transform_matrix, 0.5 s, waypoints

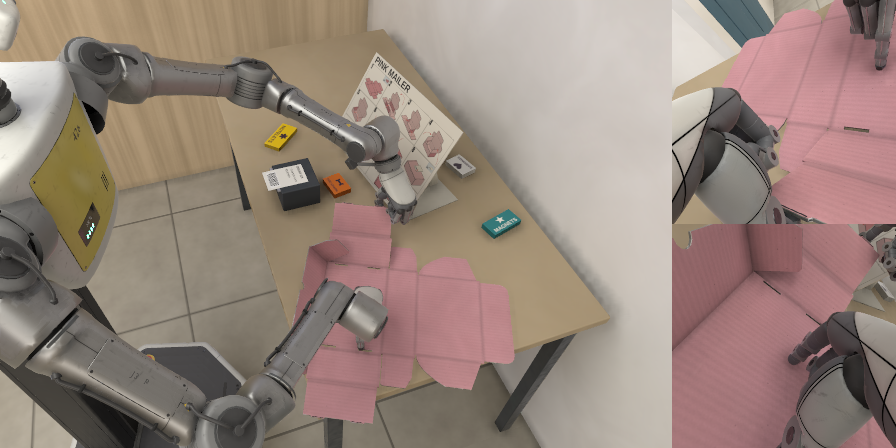R 607 -8 814, 1 1 -100, 20 98 1, 73, tips 9 -10 133, 16 112 134, 7 47 80, -11 43 72. L 697 237 891, -9 9 -99, -57 81 12, 11, tips 15 -20 122, 22 -45 69, 7 -47 80, -11 -43 72. Base. Camera 519 -635 1884, 3 66 -75, 100 -4 0
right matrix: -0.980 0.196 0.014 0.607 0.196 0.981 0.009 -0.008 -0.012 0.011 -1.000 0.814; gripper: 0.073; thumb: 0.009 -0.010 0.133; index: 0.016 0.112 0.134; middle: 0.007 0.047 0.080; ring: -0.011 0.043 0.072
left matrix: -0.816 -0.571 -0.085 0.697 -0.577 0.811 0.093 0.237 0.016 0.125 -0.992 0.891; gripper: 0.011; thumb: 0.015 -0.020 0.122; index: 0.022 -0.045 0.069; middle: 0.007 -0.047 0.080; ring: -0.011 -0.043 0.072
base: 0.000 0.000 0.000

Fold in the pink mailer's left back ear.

right matrix: -0.982 0.190 -0.004 0.603 0.190 0.982 -0.004 -0.011 0.003 -0.004 -1.000 0.796; gripper: 0.058; thumb: 0.011 0.002 0.136; index: 0.020 0.098 0.138
left matrix: -0.701 -0.707 -0.095 0.760 -0.713 0.696 0.085 0.211 0.006 0.127 -0.992 0.835; gripper: 0.010; thumb: 0.014 -0.019 0.122
base: 0.000 0.000 0.001
